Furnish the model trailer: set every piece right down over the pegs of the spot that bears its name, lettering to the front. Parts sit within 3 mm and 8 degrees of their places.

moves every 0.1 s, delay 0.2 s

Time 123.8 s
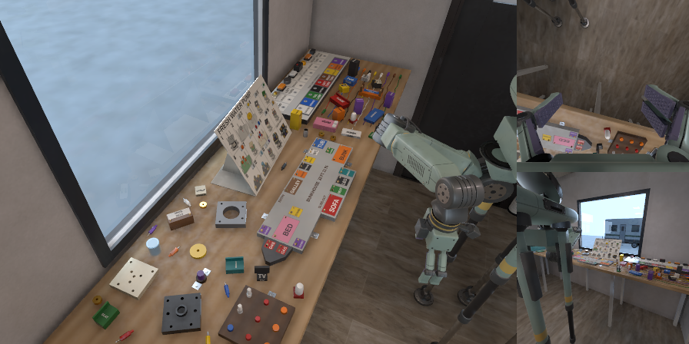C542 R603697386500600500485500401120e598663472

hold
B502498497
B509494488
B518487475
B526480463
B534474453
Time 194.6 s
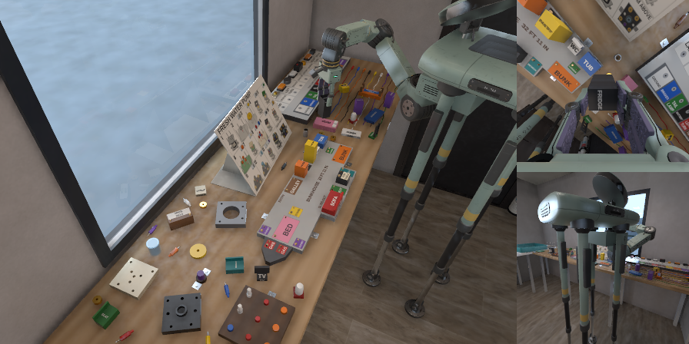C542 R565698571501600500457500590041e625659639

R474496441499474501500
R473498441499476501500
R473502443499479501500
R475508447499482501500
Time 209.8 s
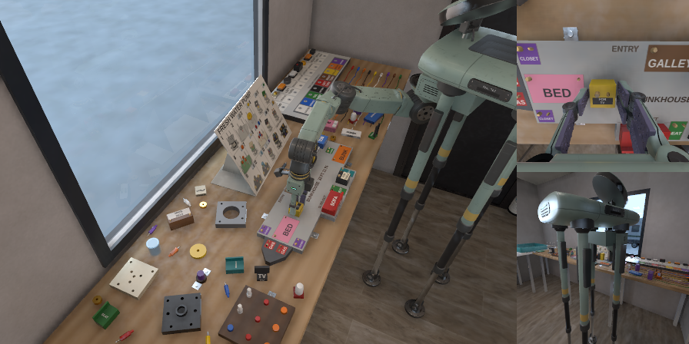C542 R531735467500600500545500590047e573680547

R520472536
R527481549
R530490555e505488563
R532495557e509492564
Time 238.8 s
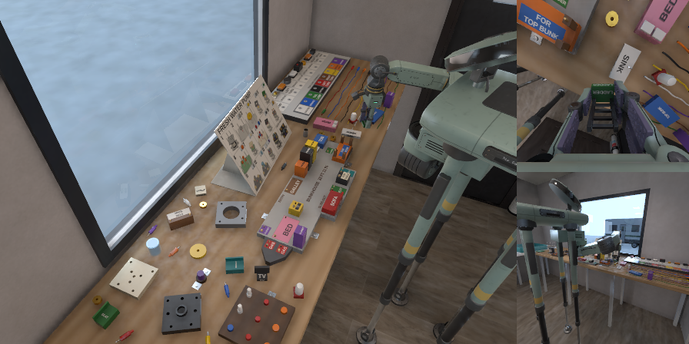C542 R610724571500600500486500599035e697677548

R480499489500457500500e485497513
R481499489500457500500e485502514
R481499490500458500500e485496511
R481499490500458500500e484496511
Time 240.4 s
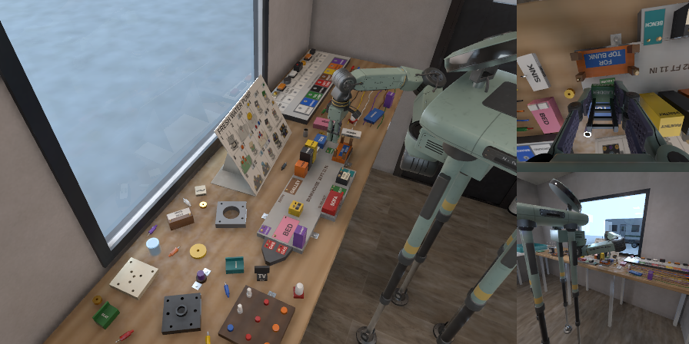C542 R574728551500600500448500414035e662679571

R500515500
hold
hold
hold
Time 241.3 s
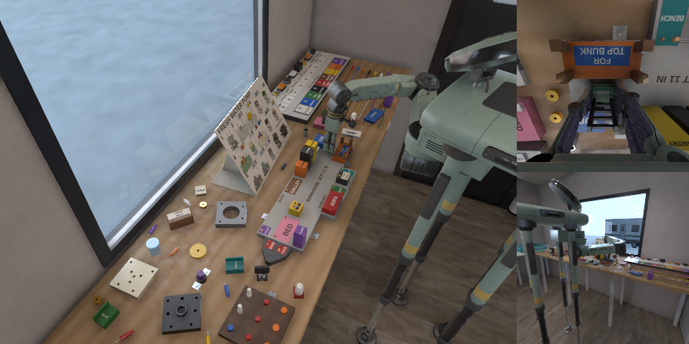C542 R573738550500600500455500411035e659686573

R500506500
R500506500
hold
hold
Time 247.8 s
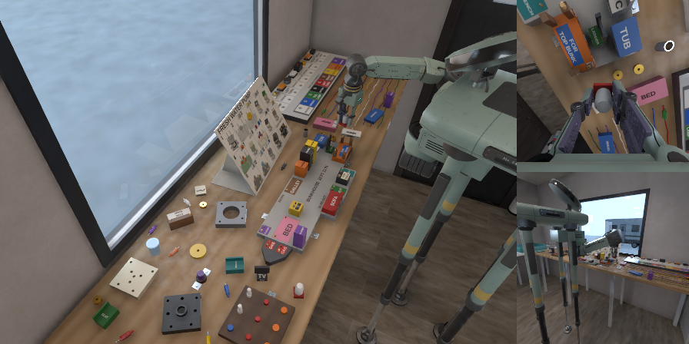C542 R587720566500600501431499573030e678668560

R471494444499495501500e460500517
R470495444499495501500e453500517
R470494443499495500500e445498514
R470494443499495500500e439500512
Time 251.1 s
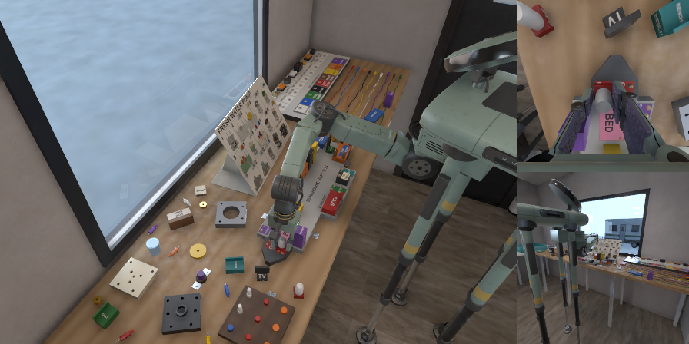C542 R517737426500600500410500544030e550678511

R500505500
R500505500
R500504500
hold
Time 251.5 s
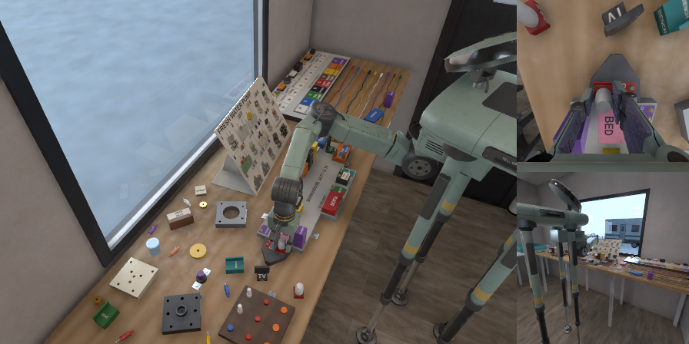C542 R517740427500600500410500544030e550679511

hold
R500502500500500500510
R500502500500500500507
R500501500
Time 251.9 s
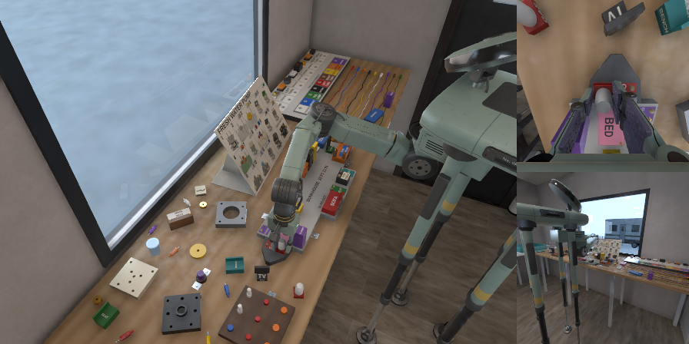C542 R517740427500600499410500544030e550679511

hold
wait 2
R500487500
R500474500
R501463499
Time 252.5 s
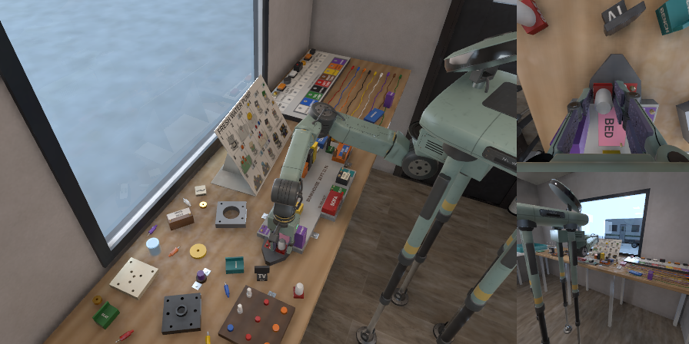C542 R517741427500600499410500544037e550679511

R501461496501503500505
R505469482500512500500
R509481468500523500500
R511490462500532500500
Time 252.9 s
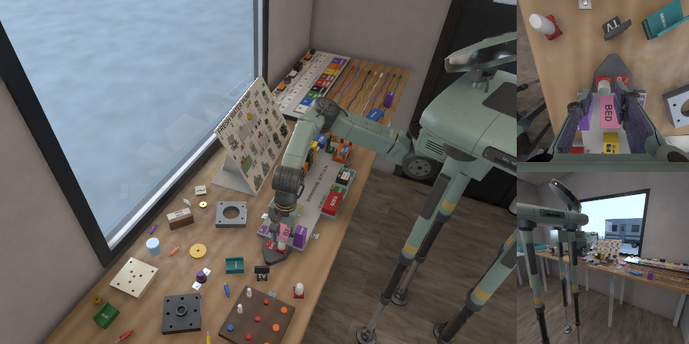C542 R517726426500600500411500546039e552672510

R511496462500537500500e497493467
R511500462500540500500e494505467
R511503461500541500500e495506466
R511508460500538500500
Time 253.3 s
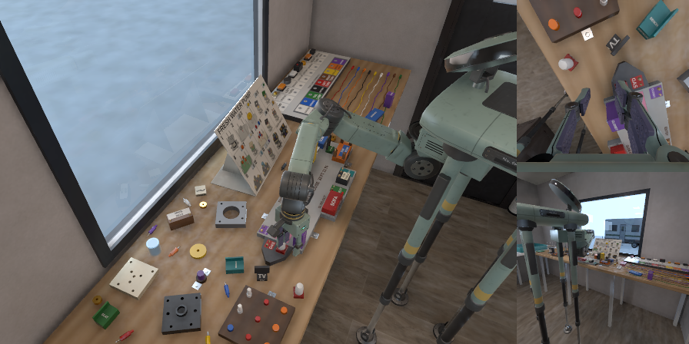C542 R522721411500600500439500579042e551667497

R511511461500533501500
R508516472500522501500
R503518486499510500500
R501513496499503500500
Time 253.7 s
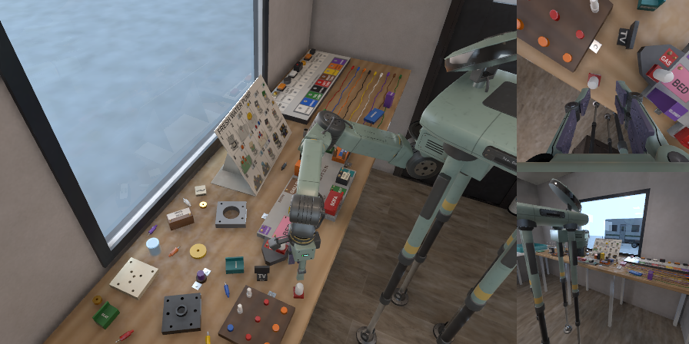C542 R527724394500600501491499600042e550669481

hold
hold
hold
R499510501500501500500
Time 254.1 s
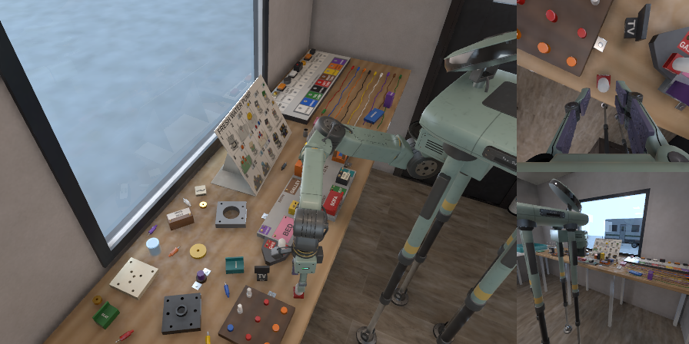C542 R528729390500600500500500600042e550671478

R499521501500502500500
R500528501500502500500
R500530501
R500526501
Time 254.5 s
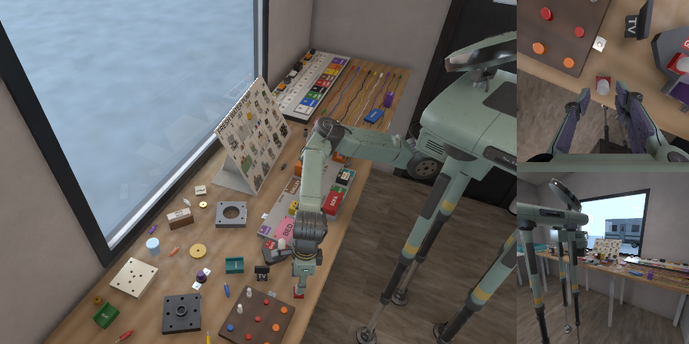C542 R528733391500600500501500600042e549673479

R500520500
R500511500
hold
hold
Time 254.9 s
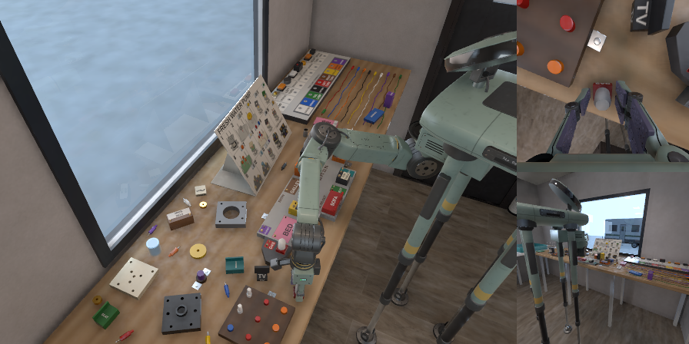C542 R528744391500600500502500600042e548677479

R500499500500500500481
hold
hold
hold
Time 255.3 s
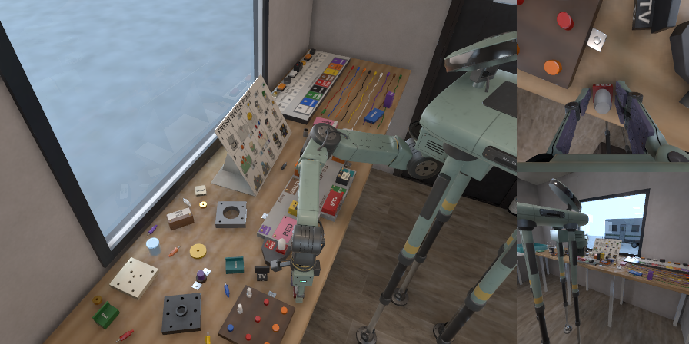C542 R528745391500600500502500600041e548678479

hold
hold
hold
hold
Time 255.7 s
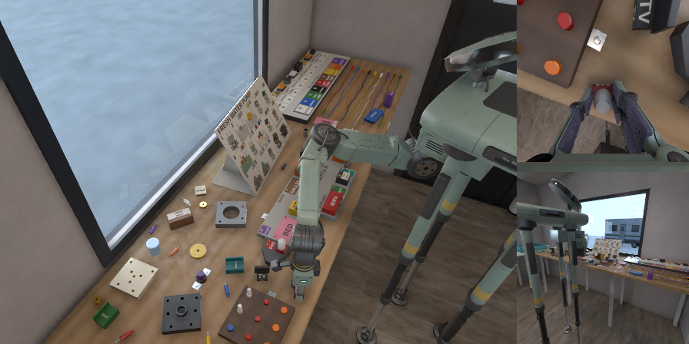C542 R528745391500600500502500600032e548678479

R500486500
R500472500
R499460502500498500500
R497458506500493500500
R493465514500481500500
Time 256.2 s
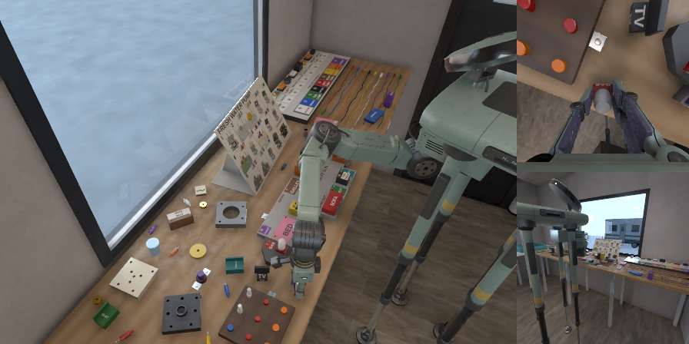C542 R528739391500600500502500600031e548675479

R489478522500468500500
R488489524501461499500
R489495523501458500500
R490497520500457500500
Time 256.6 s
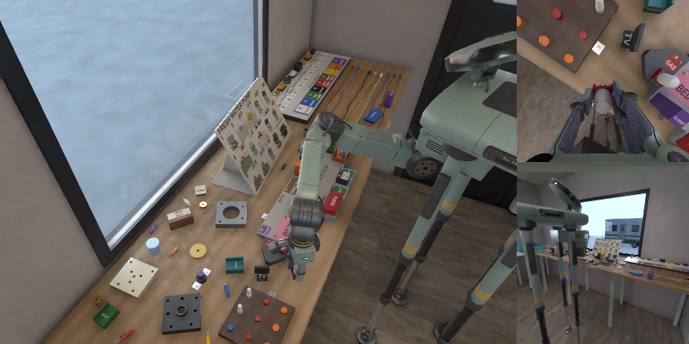C542 R525725397499600499474500597031e550670484

R490498520500455500500
R490498519500455500500
R491499519501456500500
R491498518501456500500
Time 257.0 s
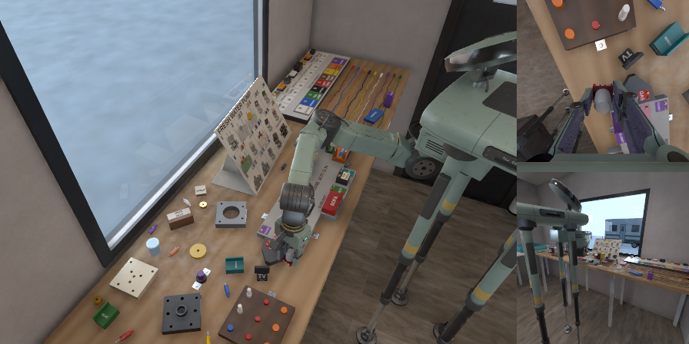C542 R520723406500600499422500562031e549673491

R491498518500456500500
R491499519500457500500
R491499519500457500500
R490498520501455500500
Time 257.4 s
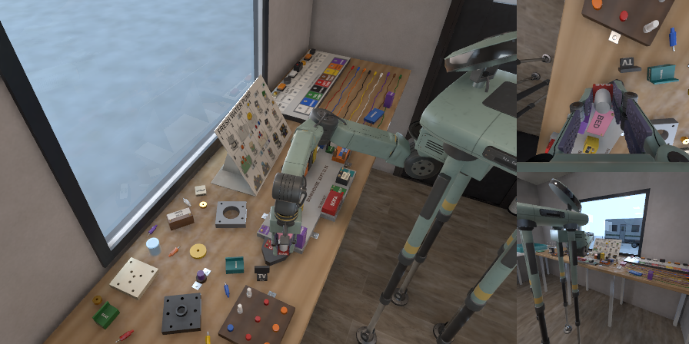C542 R516722414500600500400500501031e548676497

R490499521501456500500
R489502524500457500500
R488507524500460500500e504501518
R491520519500471500500e503503515
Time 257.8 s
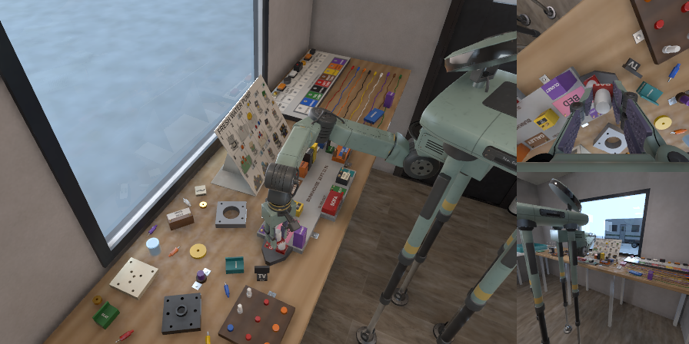C542 R512721422500600500420500441031e548678503

R494531512501483500500
R497533506500492500500
R499528502
R500515500
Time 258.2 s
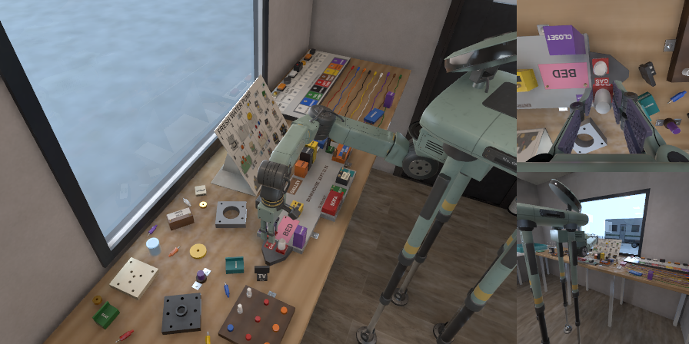C542 R508729431500600500453500412031e549682510

hold
hold
hold
R500500500
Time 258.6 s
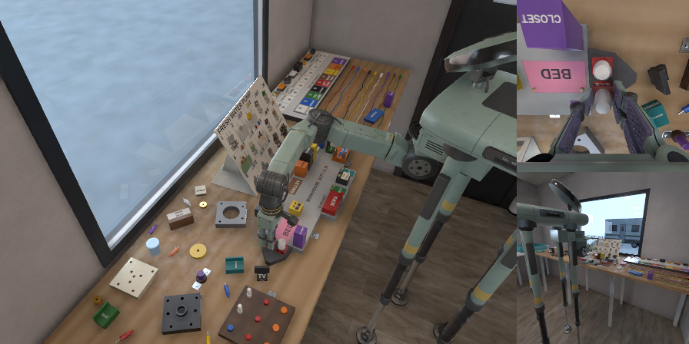C542 R507737431500600500455500411031e549685511

R501502501
R501504501
R500505500
R500506500
R500506500
R500505500
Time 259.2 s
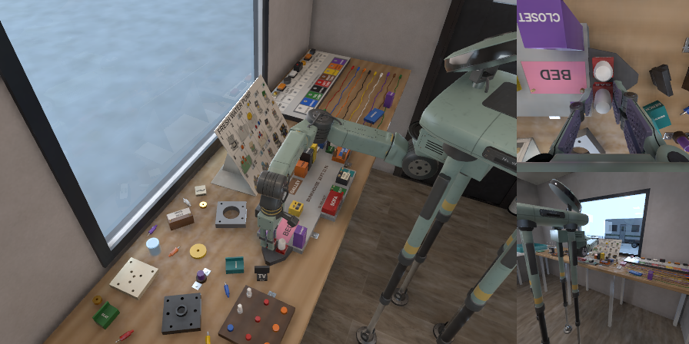C542 R508738431500600500455500411031e549686512

hold
hold
R500501500500500500510
R500501500500500500508
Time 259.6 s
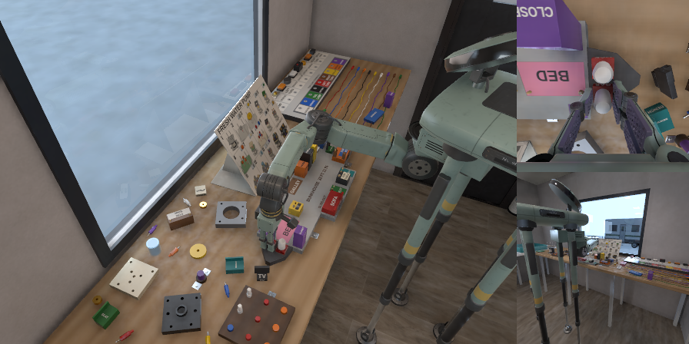C542 R508740431500600500455500411031e549687512

hold
hold
R500499500
hold
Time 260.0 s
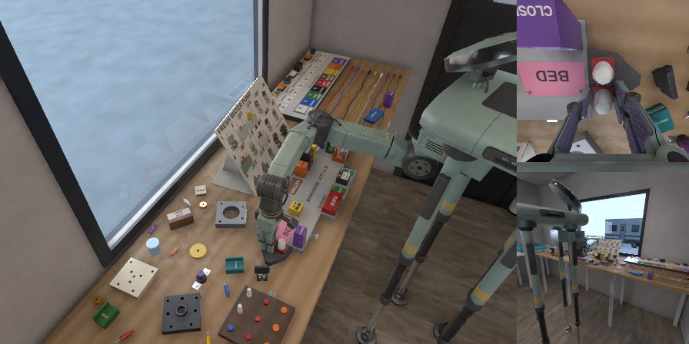C542 R508740431500600500455500411040e549687512

hold
hold
R500486500
R500471500
R500460498500502500500
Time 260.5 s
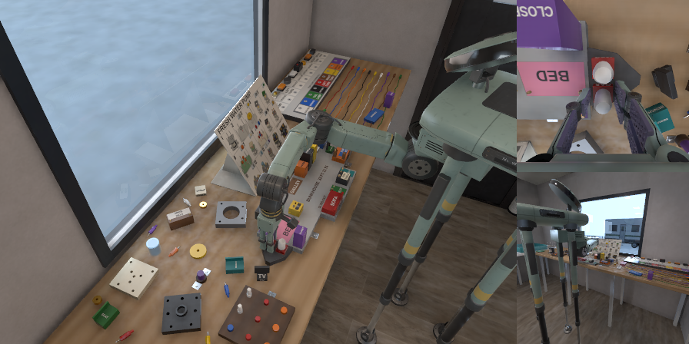C542 R508740431500600500455500411040e549687512

R499458496500507500500
R497467491500519500500
R496482486500531500500
R496493484501539500500
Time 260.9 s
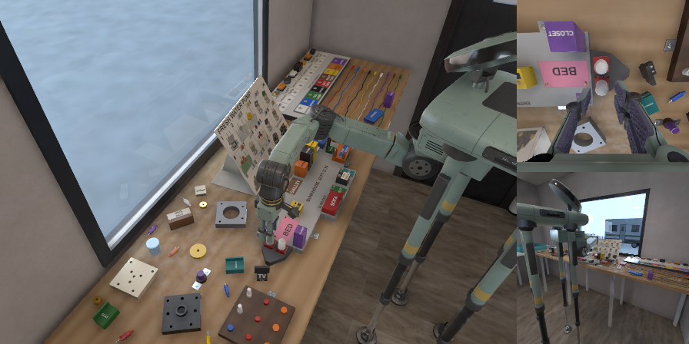C542 R507725431500600499451500413040e550679509

R496498484500543500500
R496500486500544500500
R496501487500543500500
R496501487500544500500
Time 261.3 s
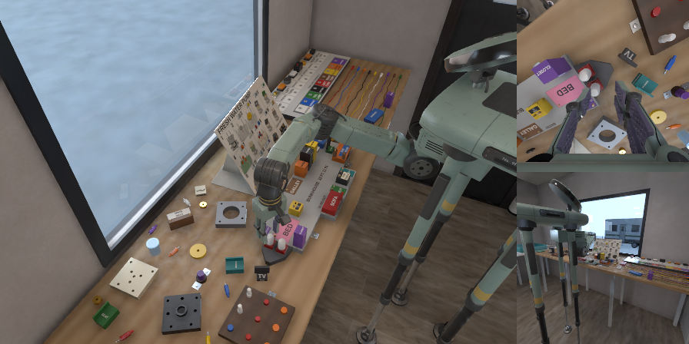C542 R506720424500600500413500452040e549674502

R497501487500544500500
R497502488500544501500
R497501488500545501500
R497501488499544500500
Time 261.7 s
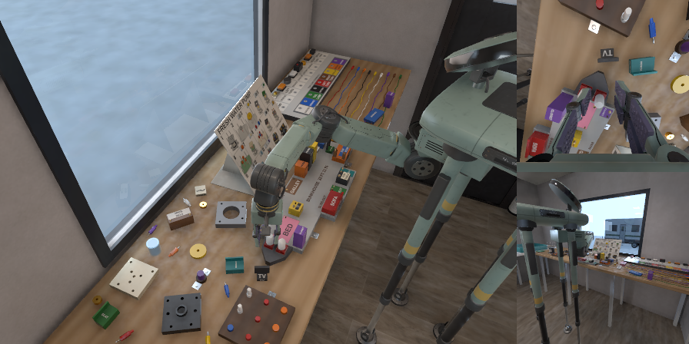C542 R504720418501600500401501515040e549672495

R496501487499543500500
R496502486500543500500
R496503485500544500500
R496508484500543501500
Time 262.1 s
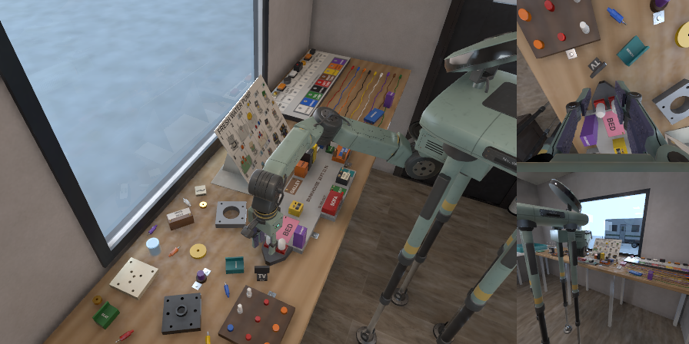C542 R503721413500600500431500573040e550670490

R496513484500538501500
R497519489500525500500
R498523494500513500500
R499516498
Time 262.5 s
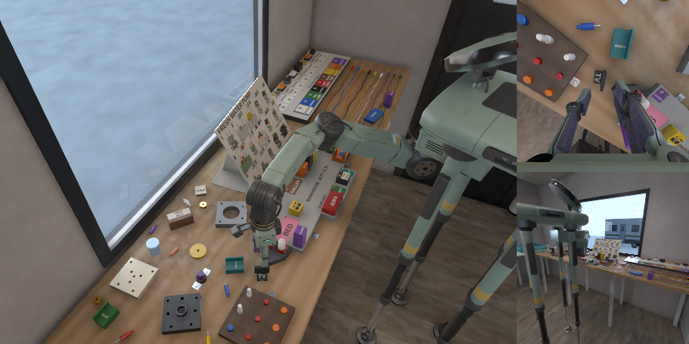C542 R501724406500600500486500599040e550670482

R500506499
hold
hold
R500509500500500500497
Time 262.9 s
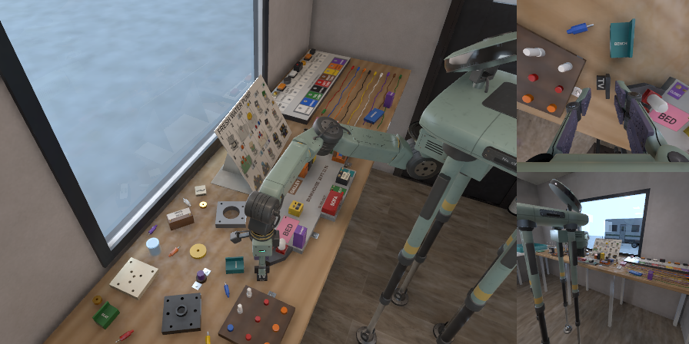C542 R501731405500600500498500600040e549673481

R501518500
R501526500
R501528500
R500524500
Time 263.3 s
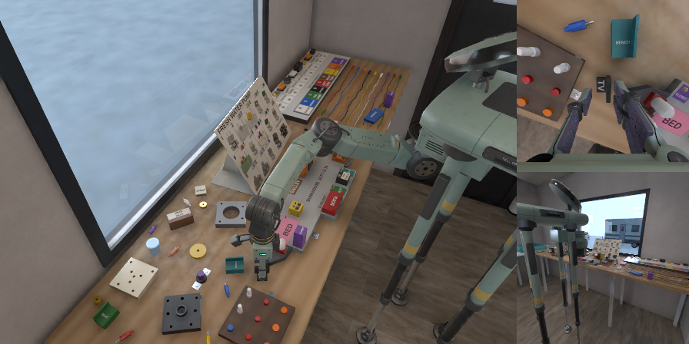C542 R501736404500600500498500600037e548675481

R500518500
R500509500
hold
hold
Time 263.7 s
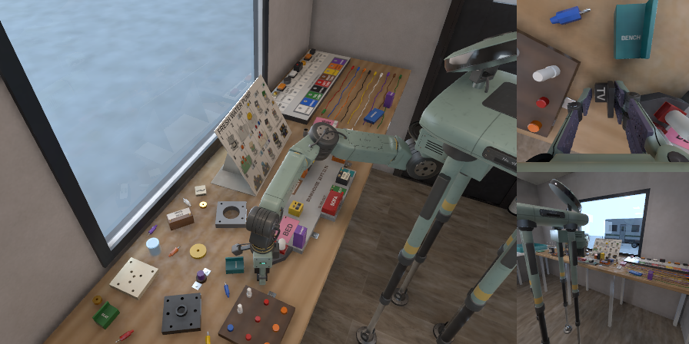C542 R501745404500600500498500600037e547679482

R500500500500500500482
hold
hold
hold
hold
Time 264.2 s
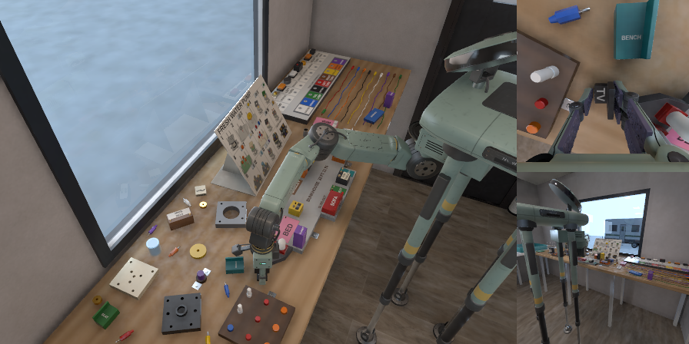C542 R501745404500600500498500600030e547680482

hold
hold
hold
R500486500
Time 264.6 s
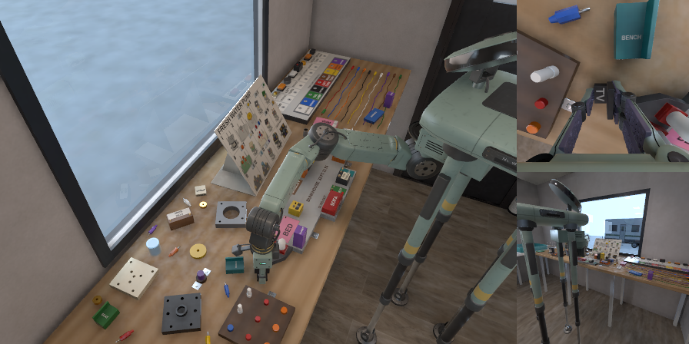C542 R501745404500600500498500600028e547680482

R500472501
R502462503
R504460508500498500500
R511467524500491500500
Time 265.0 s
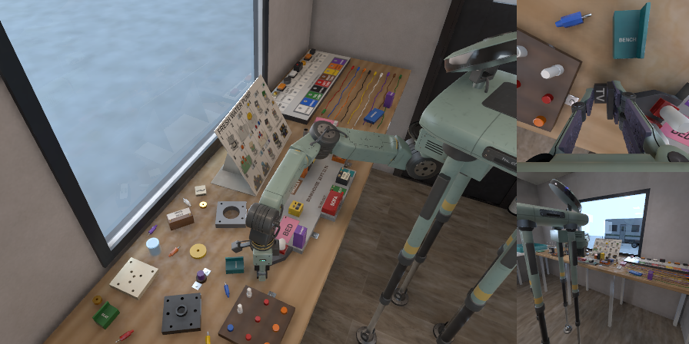C542 R501739405500600500498500600028e548677482

R520477540500484500500
R526486551500477499500e506498559
R528490556500470499500e508507563
R528494558501466499500e514507563
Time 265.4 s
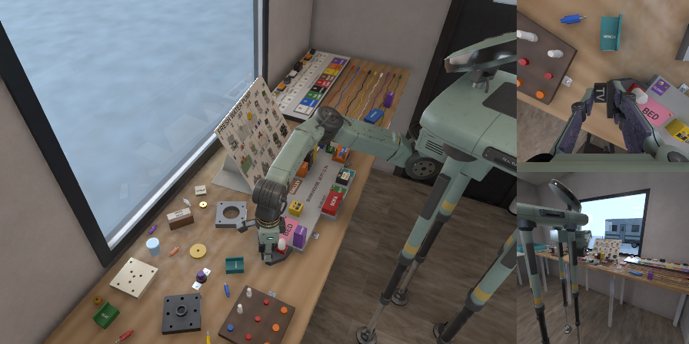C542 R506725414499600500485500599028e550668493

R529496559501464499500
R529499558501465498500
R529502557501467498500
R528506555500472499500e531507552
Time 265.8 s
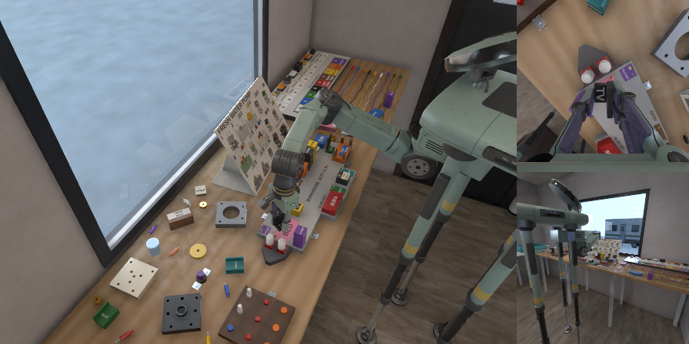C542 R518722439498600499441499581028e556671521

R524511548500478499500e530507544
R517516534501486499500e521510530
R509519517501493499500
R503514506
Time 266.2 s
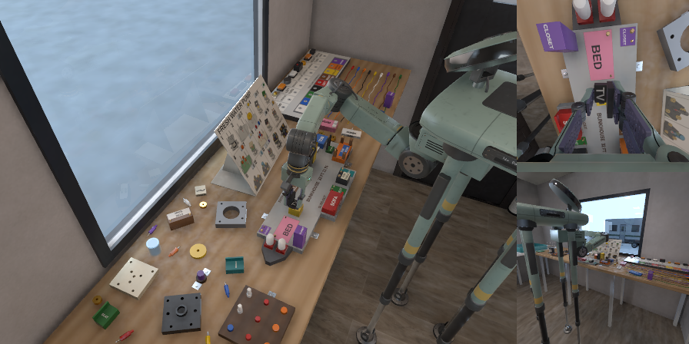C542 R529724462499600499414499551028e569674543

hold
hold
hold
R500501500
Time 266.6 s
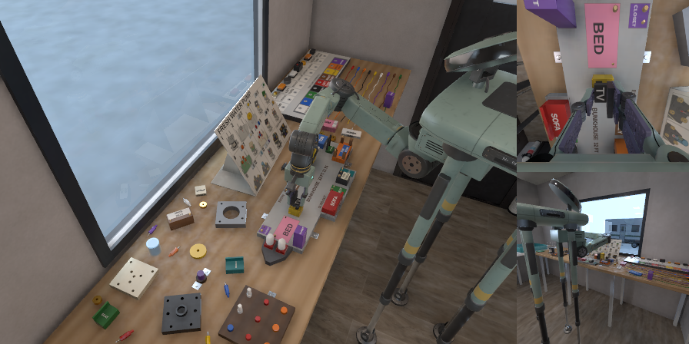C542 R531729467500600500411500545028e571677547

R500502500
R500504500
R500505500
R500505500
R500505500
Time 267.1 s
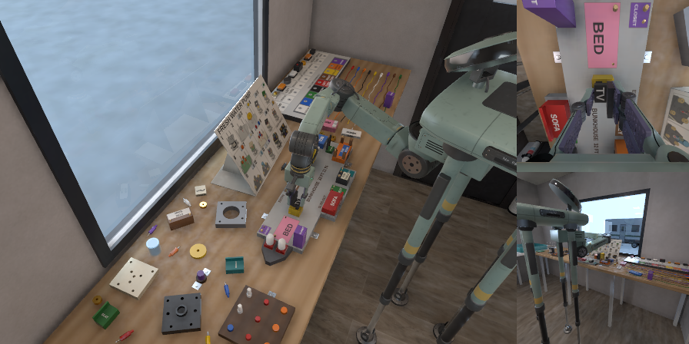C542 R531730467500600500411500545028e571677547

R500505500
hold
hold
R500500500
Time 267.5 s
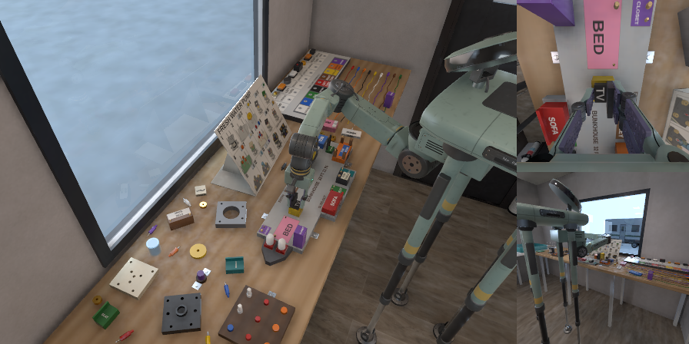C542 R531732466500600500411500545028e571678547

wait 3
R500500500500500500510
R500500500500500500507
hold
hold
